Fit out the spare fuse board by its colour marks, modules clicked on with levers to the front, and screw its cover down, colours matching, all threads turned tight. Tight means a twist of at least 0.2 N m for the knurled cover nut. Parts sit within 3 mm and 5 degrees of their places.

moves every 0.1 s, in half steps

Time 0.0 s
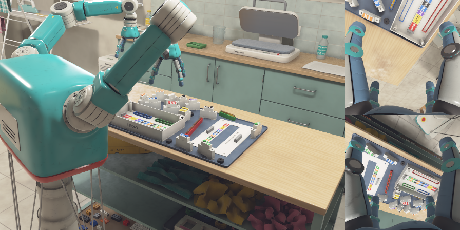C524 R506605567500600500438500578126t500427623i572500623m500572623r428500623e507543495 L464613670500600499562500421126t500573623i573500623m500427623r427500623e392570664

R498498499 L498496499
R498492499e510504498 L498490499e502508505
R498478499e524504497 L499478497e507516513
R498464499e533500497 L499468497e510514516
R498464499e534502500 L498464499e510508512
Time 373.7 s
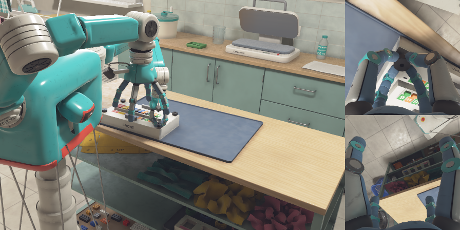C524 R488598481500600500526500597126t500427623i572500623m500572623r428500623e436546431 L498672610500600500422500438018t500515622i516500622m500483622r484500622e475586671

L499494502500618500500t500481488i476501485m499526483r524501484
L499494502500620500500t500483490i478501487m499524485r522501487
L499494502500620500500t500485492i482501490m499521488r518501490
L500494500500618500500t500483490i479501488m499524486r521501487e502492496
L500496500500618500500t500491496i489500495m499513494r511500495
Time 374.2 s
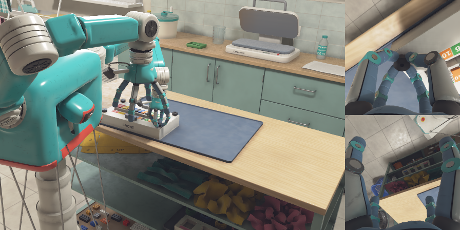C524 R488598481500600500526500597126t500427623i572500623m500572623r428500623e436546431 L498672610500600500410500543019t500515622i516500622m500483622r484500622e475585671

L500496500500618500500t500499500i499500500m500501500r501500500
L498494499500592500500t500501500i501500500m500499500r499500500
L498496499500546500500t500502499i502500499m500498499r498500499
L498498499500488500500t500503499i503500499m500497499r497500499
L497498501500428500500t500507500i507500500m500493500r494500500
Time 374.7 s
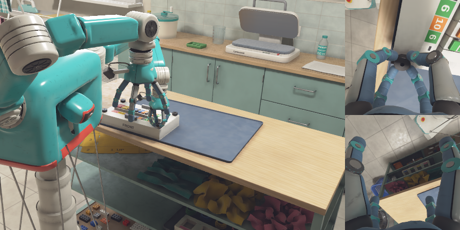C524 R488598481500600500526500597126t500427623i572500623m500572623r428500623e436546431 L498671610500600500448500585024t500518622i519500622m500481622r481500622e475585671

L497498501500392500500t500508500m500494501r493500501
L499498502500382500500t500506501i505500501e501498498
L500498500500382500500
L498496499500382500500m500499500
L497498501500380500500
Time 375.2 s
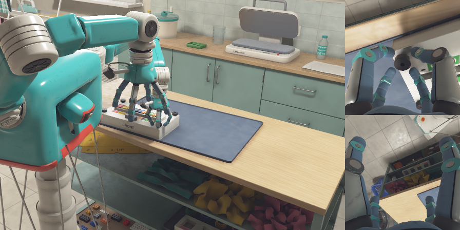C524 R488598481500600500526500597126t500427623i572500623m500572623r428500623e436546431 L498671610500600500400500496038t500526623i525500623m500475623r475500623e475585671

L499498502501380498500
L500496500501382498500e503498499
L498496499500382500500
L497498501498382499500
L497500501500382500500
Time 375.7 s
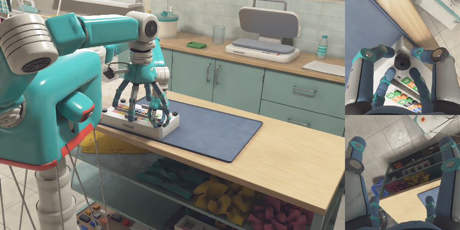C524 R488598481500600500526500597126t500427623i572500623m500572623r428500623e436546431 L498671610500600500461500408038t500526623i525500623m500475623r475500623e475586671

L500498500500382500500
L500496500501382498500e501498498
L499496502501380498500
L498496499498380499500
L497498501498382499500
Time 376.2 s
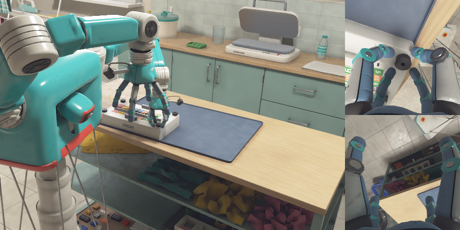C524 R488598481500600500526500597126t500427623i572500623m500572623r428500623e436546431 L498671610500600500557500418038t500526623i525500623m500475623r475500623e475586671

L497498501500382500500
L500498500500382500500e504498497
L500498500500380500500
L500498500501382498500
L498498499500382500500
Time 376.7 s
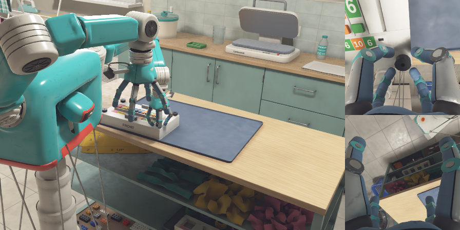C524 R488598481500600500526500597126t500427623i572500623m500572623r428500623e436546431 L498671610500600500596500526038t500526623i525500623m500475623r475500623e475587672

L498498499500382500500
L499498502500382500500
L497498501500382500500t500494499i493500500m500508500r508500500e501496498
L497496501500380500500i491500500m500510500r510500500
L498496499500408500500t500495500i496500500m500505500r505500500
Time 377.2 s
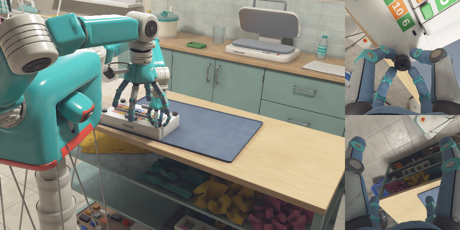C524 R488598481500600500526500597126t500427623i572500623m500572623r428500623e436546431 L498671610500600500518500598029t500522623i521500623m500479623r479500623e475587672

L499498502500454500500t500496500i495500500m500505500r505500500
L499498502t500496501m500501500r500500499
Lt500499500i499500500m500502499r502500499
Lt500493496i488500494m500514493r514500493
Lt500483489i475500484m500527483r528500483
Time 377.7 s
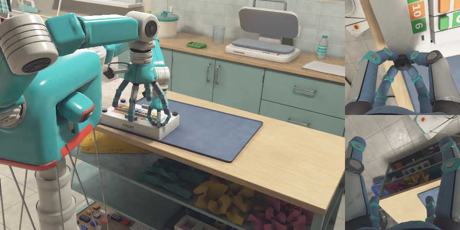C524 R488598481500600500526500597126t500427623i572500623m500572623r428500623e436546431 L498671610499600500498500600023t500518623i518500623m500482623r481500623e475587672

Li475500484m500527483
L499496502500526500500t500483490i474500483m500529481r529500482
L499496502500574500500t500482489i472500481m500530479r530500480
L499496502500608500500t500479487i469500477m500533476r533500476
L497496501500618500500t500477484i466500473m500536471r535500472
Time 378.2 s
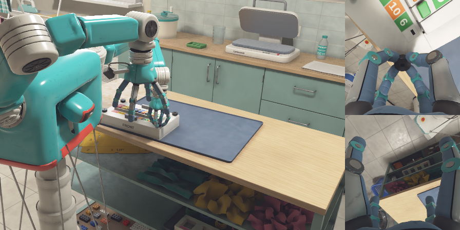C524 R488598481500600500526500597126t500427623i572500623m500572623r428500623e436546431 L498672610499600500544501590019t500516621i516500622m500484622r484500622e475587672

L497496501500618500500t500476483i465500471m500537469r537500470e502494496
L497496501500618500500
L497496501500618500500m500537470
L497496501500620500500
L497496501500620500500
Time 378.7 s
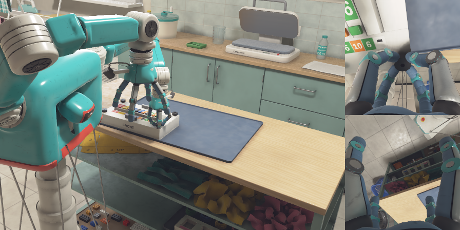C524 R488598481500600500526500597126t500427623i572500623m500572623r428500623e436546431 L498672610500600500600500499018t500516621i515500621m500484622r484500622e475587672

L497496501500618500500e501494498
L497496501500618500500
L497496501500618500500
L497496501500620500500
L497496501500620500500
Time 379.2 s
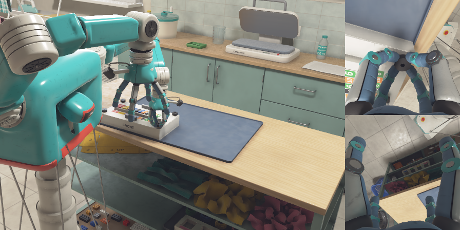C524 R488598481500600500526500597126t500427623i572500623m500572623r428500623e436546431 L498672610500600500543500410018t500516621i515500621m500484622r484500622e475587671

L497496501500618500500e501490498
L497496501500618500500
L497496501500618500500
L497496501500618500500
L497496501500620500500
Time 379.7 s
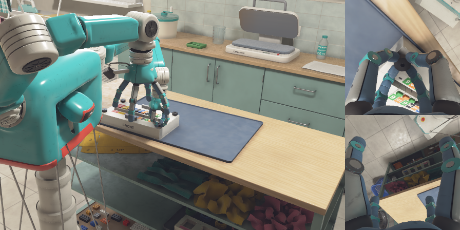C524 R488598481500600500526500597126t500427623i572500623m500572623r428500623e436546431 L498672610500600500447500415018t500516621i516500621m500484622r484500622e476586671

L499496502500620500500
L499496502500618500500
L499496502500618500500e502492496
L499496502502620501500
L499496502502618501500
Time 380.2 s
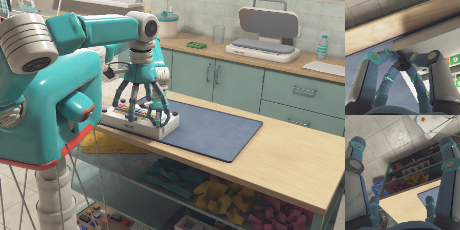C524 R488598481500600500526500597126t500427623i572500623m500572623r428500623e436546431 L498672610500600500403500523018t500516621i516500621m500484622r484500622e476585671

L499496502500618500500t500487493i480500488m500521488r521500488
L499496502500620500500t500501500i499500500m500501500r501500500
L499496502500594500500t500502500i501500500m500499500r499500500
L499496502500546500500t500502500i502500500m500498500r498500500
L499498502500486500500t500503499i503500499m500498499r497500499
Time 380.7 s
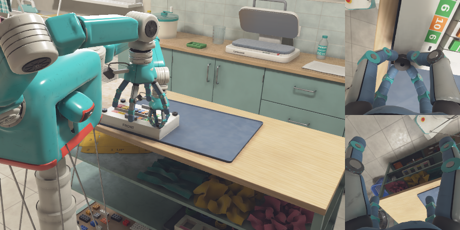C524 R488598481500600500526500597126t500427623i572500623m500572623r428500623e436546431 L498672610500600500454500589024t500518622i519500622m500481623r482500623e476585671

L497498501500428500500t500505501i505500500m500494500r494500500e502496496
L498498499500392500500t500505501i507500500m500493500r494500500
L498496499500382500500t500504502i505500501r495500501
L497498501500382500500t500503501m500497501
L500498500498382499500
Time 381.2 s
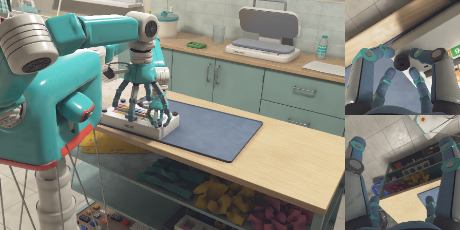C524 R488598481500600500526500597126t500427623i572500623m500572623r428500623e436546431 L498672610500600500402500518037t500524623i525500623m500474623r475500623e475585671

L500498500500380500500r499500500
L500496500500380500500e501498498
L497498501501382498500
L497498501501382498500m500500499
L497498501500382500500
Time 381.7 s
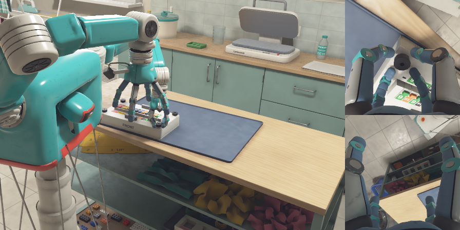C524 R488598481500600500526500597126t500427623i572500623m500572623r428500623e436546431 L498672610500600500441500419038t500525623i525500623m500474624r475500623e475586671

L500498500498382499500
L500498500499382497500e501498498
L498496499501382498500
L498496499500380500500
L497498501500380500500
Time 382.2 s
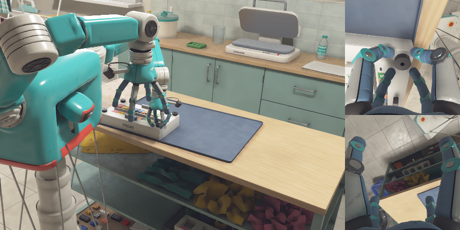C524 R488598481500600500526500597126t500427623i572500623m500572623r428500623e436546431 L498672610500600500547500412038t500525623i525500623m500474623r475500623e475586671

L499498502500382500500
L500498500498382499500e501496498
L500498500501382498500
L498496499501382498500
L497498501500382500500
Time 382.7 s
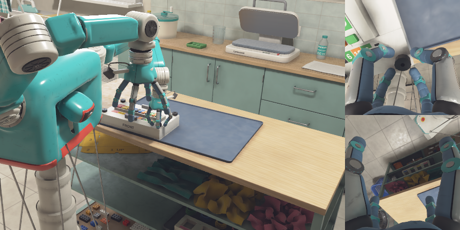C524 R488598481500600500526500597126t500427623i572500623m500572623r428500623e436546431 L498672610500600501600500504038t500525623i525500623m500474623r475500623e476587671

L499498502500382500500
L500498500500380500500
L498498499501380498500
L497498501501382498500t500495500i493500500m500507500r508500500e500496500
L498496499498382499500i491500500m500510500r510500500
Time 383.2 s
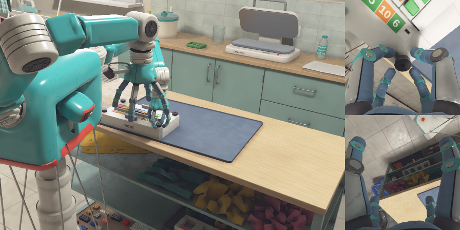C524 R488598481500600500526500597126t500427623i572500623m500572623r428500623e436546431 L498672610500600501540500592036t500524623i524500623m500475623r476500623e475587672

L500496500498408499500t500495500i496500500r505500500
L499498502500454500500t500495500i495500500m500505500r505500500
Lt500495500m500503500
L498498499500498500500t500494497i489500496m500510495r511500495
Lt500485491i477500486m500524485r524500485
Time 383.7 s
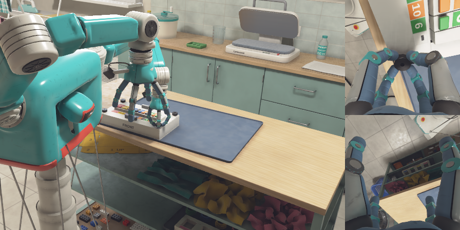C524 R488598481500600500526500597126t500427623i572500623m500572623r428500623e436546431 L498672610500600500498500600021t500517623i517500623m500483623r483500623e475587672

Lt500486491m500523486
Lt500485490i476500484m500525484r526500483
L499496502500526500500t500479486i469500477m500532477r532500476
L499496502500570500500t500477484i466500473m500534473r535500472
L499496502500598500500i465500471m500535471r536500470
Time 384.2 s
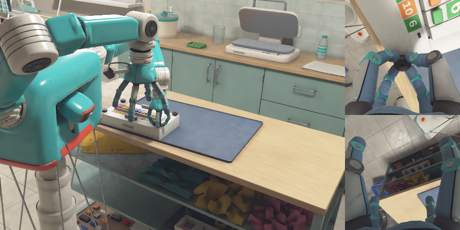C524 R488598481500600500526500597126t500427623i572500623m500572623r428500623e436546431 L498672610500600500522500597018t500515621i515500622m500484622r484500622e475588672

L497496501500608500500t500479486i468500475m500533475r534500474
L497496501500610500500t500480487i469500477m500531477r532500476e502494496
L497496501502610501500t500478485i467500473m500534473r535500472
L497496501500610500500t500477484i465500471m500535471r536500470
L497496501500612500500
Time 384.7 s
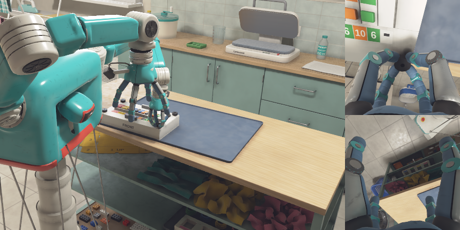C524 R488598481500600500526500597126t500427623i572500623m500572623r428500623e436546431 L498672610500600500595500531018t500515621i515500622m500485622r484500622e475587671

L497496501500612500500
L497496501500610500500e501492498
L497496501500610500500
L497496501500610500500
L497496501500610500500t500479486i468500475m500533475r534500474
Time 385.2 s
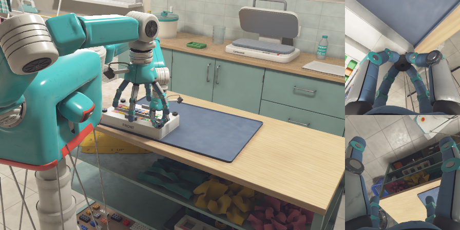C524 R488598481500600500526500597126t500427623i572500623m500572623r428500623e436546431 L498672610500600500575500434017t500515621i515500622m500485622r484500622e476586671

L497496501500610500500t500478485i467500473m500534473r535500472
L497496501500612500500t500477484i465500471m500535471r536500470
L497496501500612500500e501492498
L497496501500610500500
L497496501500610500500
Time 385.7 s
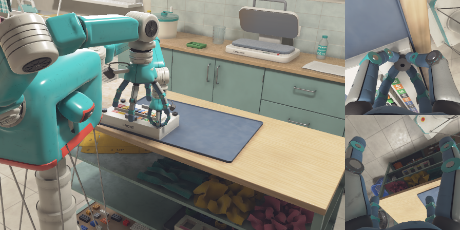C524 R488598481500600500526500597126t500427623i572500623m500572623r428500623e436546431 L498672610500600500480500402017t500515621i515500622m500485622r485500622e476586671

L497496501500612500500t500479486i467500474m500533475r534500474
L497496501500610500500t500483490i472500480m500528481r529500480
L499496502500610500500t500484490i473501481m500527482r528501481
L499496502500610500500t500483490i472501480m500528481r529501480
L499496502500610500500t500480487i469501476m500531477r532501476e499492497
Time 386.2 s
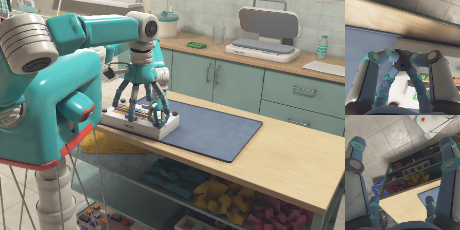C524 R488598481500600500526500597126t500427623i572500623m500572623r428500623e436546431 L498672610500600499405500467018t500516621i515500622m500485622r484500622e475586671

L497496501502612501500t500478485i466501472m500534473r535501472
L497496501502612501500t500477484i465501470m500535471r536501470
L499496502500610500500
L499496502500610500500t500487493i479500488m500520488r521500488
L499496502500610500500t500501500i500500501m500501500r500500501e501494498
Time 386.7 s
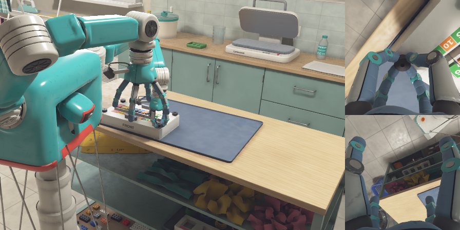C524 R488598481500600500526500597126t500427623i572500623m500572623r428500623e436546431 L498672610500600500425500566018t500515621i515500622m500484622r484500622e476585671

L499496502500586500500t500502500i501500500m500499500r499500500
L499496502500544500500t500503500i502500500m500498500r498500500
L497498501502486501500t500503500i503500499m500497499r497500499
L498498499500426500500t500505501i506500500m500494500r493500500
L500498500500392500500t500505501i507500500m500493500r493500500
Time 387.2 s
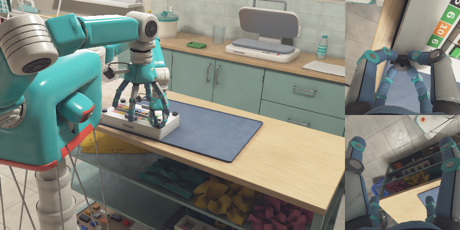C524 R488598481500600500526500597126t500427623i572500623m500572623r428500623e436546431 L498672610500600500435500576027t500520622i520500622m500480622r480500622e476585671

L499498502500384500500t500504501m500494501
L498498499498382499500t500503501i503500501m500497501e500498500
L498496499499382497500t500502501
L498496499500382500500
L497498501500380500500t500501500
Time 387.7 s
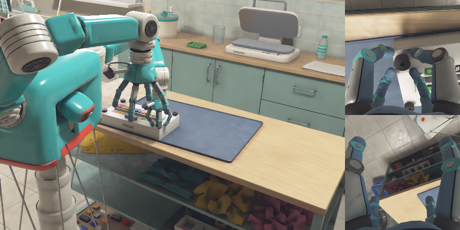C524 R488598481500600500526500597126t500427623i572500623m500572623r428500623e436546431 L498672610500600500403500475037t500525623i525500623m500474623r475500623e476585671

L499498502500380500500
L500498500501382498500
L499498502501382498500e501498498
L498498499498382499500
L498496499498380499500
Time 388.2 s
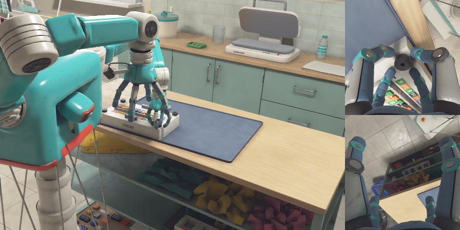C524 R488598481500600500526500597126t500427623i572500623m500572623r428500623e436546431 L498672610500600500481500402038t500525623i525500623m500474623r475500623e475586671

L499496502500382500500
L499498502500382500500
L498498499501382498500e504498497
L498498499501382498500
L500498500500382500500
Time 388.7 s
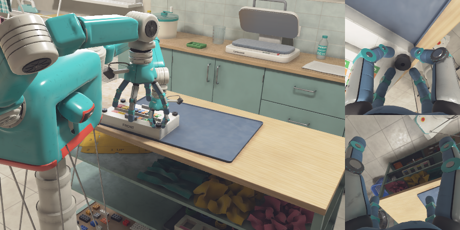C524 R488598481500600500526500597126t500427623i572500623m500572623r428500623e436546431 L498672610500600500580500440038t500525623i525500623m500474623r475500623e476586671

L499498502500380500500
L497498501500380500500
L498498499499382497500
L500496500501382498500e501498498
L499496502500382500500
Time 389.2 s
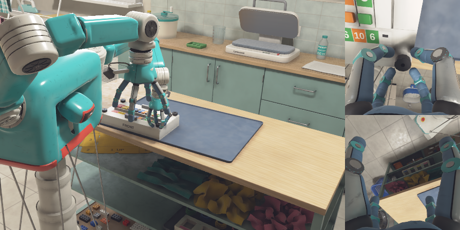C524 R488598481500600500526500597126t500427623i572500623m500572623r428500623e436546431 L498672610500600500589500546038t500525623i525500623m500474623r475500623e475587671

L500498500500382500500
L498498499500382500500t500492500i495500500m500505500r507500500
L498498499500380500500t500490500r509500500e502496501
L497498501500406500500t500495500i494500500m500505500r506500501
L500498500501454498500t500496500i494500500m500505500r504500500
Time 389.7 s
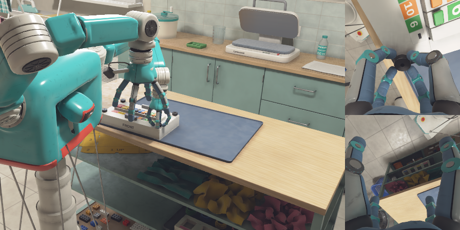C524 R488598481500600500526500597126t500427623i572500623m500572623r428500623e436546431 L498672610499600500505500600026t500518623i521500623m500478623r481500623e475587671

Lt500501500i495500500m500505500r500500501
Lt500495498i493500497m500507497r508500497
Lt500488494i483500491m500516491r518500491
Lt500482490i476500485m500523485r526500484
L497496501m500523486
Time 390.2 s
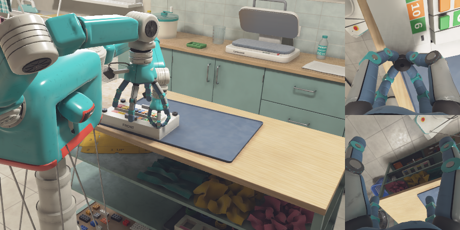C524 R488598481500600500526500597126t500427623i572500623m500572623r428500623e436546431 L498672610500600500499500600020t500516622i517500623m500483622r484500623e476587671

L497496501500526500500t500480488i473500482m500526483r528500481
L497496501500574500500t500479487i472500480m500528481r530500479
L497494501499608502500t500478486i470500478m500530479r532500477
L497494501499616502500t500478485i469500477m500530478r532500476
L497496501500618500500t500475483i467500474m500533475r535500472
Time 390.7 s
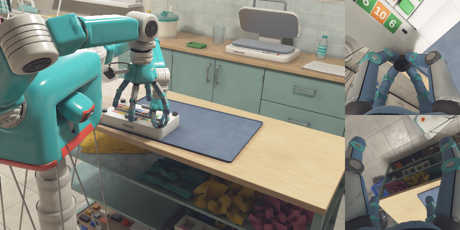C524 R488598481500600500526500597126t500427623i572500623m500572623r428500623e436546431 L498672610499600500564500577018t500515622i516500622m500483622r484500622e475588672

L497494501500618500500t500474481i465500471m500535472r536500469e502492496
L497494501500618500500
L497494501500620500500
L497494501500620500500r536500470
L497494501500618500500
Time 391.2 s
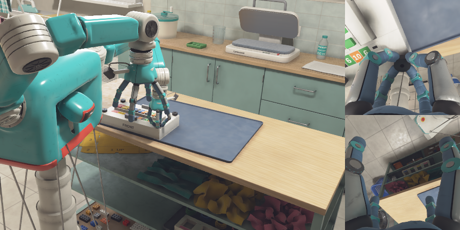C524 R488598481500600500526500597126t500427623i572500623m500572623r428500623e436546431 L498673610500600500597500476018t500515622i516500622m500484622r484500622e476587671

L497494501500618500500
L496494503500618500500e499490497
L496494503502620501500
L499494502502618501500
L499494502500618500500
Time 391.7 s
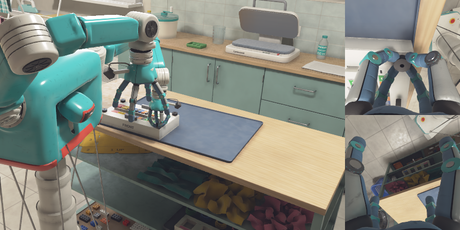C524 R488598481500600500526500597126t500427623i572500623m500572623r428500623e436546431 L498673610500600500521500402018t500515622i516500622m500484622r484500622e476586671

L499494502500618500500
L499494502500620500500
L499494502500620500500e499494497
L499494502500620500500
L500494500500620500500
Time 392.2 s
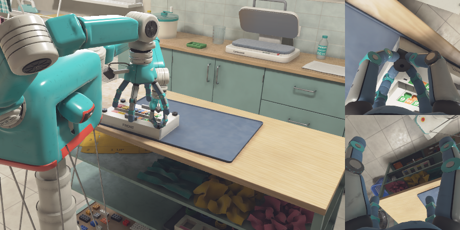C524 R488598481500600500526500597126t500427623i572500623m500572623r428500623e436546431 L498673610500600500421500438017t500515621i516500622m500484622r485500622e476586671

L497498501500494500500
hold
L500496500500478500500
hold
hold
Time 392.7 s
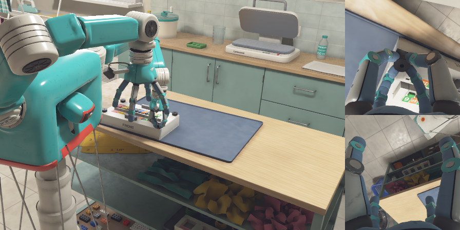C524 R488598481500600500526500597126t500427623i572500623m500572623r428500623e436546431 L498673610500600500422500437018t500515621i516500622m500484622r485500622e476586671

L497498501500496500500t500477484i468501475m500532476r533500474
L497498501500492500500t500489494i483500491m500516492r517500491
L499496502500492500500t500501500i500500501m500500501r500500501
Lt500502500i501500500m500499500r499500500
Lt500503500i502500500m500498500r498500500
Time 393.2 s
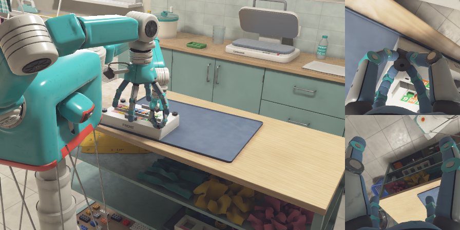C524 R488598481500600500526500597126t500427623i572500623m500572623r428500623e436546431 L498672610500600500424500435022t500517622i518500623m500482623r483500623e475586671

L498494499t500503500i503500499m500497499r497500499
L498474499500498500500t500506501i506500500m500494500r493500500
L498448499t500506501i507500500m500493500r493500500
L498422499i505500501m500495501
L497402501
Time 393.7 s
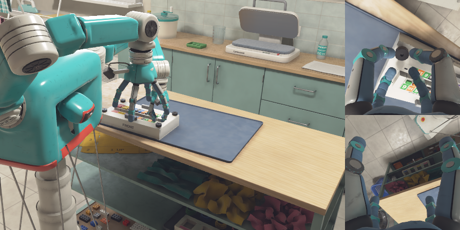C524 R488598481500600500526500597126t500427623i572500623m500572623r428500623e436546431 L498662610500600500425500434035t500524623i525500623m500475622r476500623e472582673

L497396501t500502500
L498402499
L498422499
L500446500
L499470502
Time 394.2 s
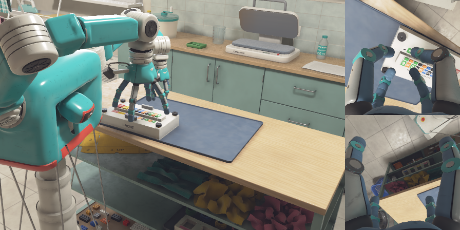C524 R488598481500600500526500597126t500427623i572500623m500572623r428500623e436546431 L498640610500600500425500434038t500526623i525500623m500474623r475500623e465576674

hold
hold
hold
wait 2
L501500498
hold
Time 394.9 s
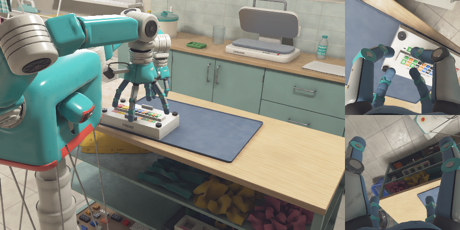C524 R488598481500600500526500597126t500427623i572500623m500572623r428500623e436546431 L498639610500600500425500434038t500526623i525500623m500474623r475500623e465576674

hold
hold
hold
hold
hold
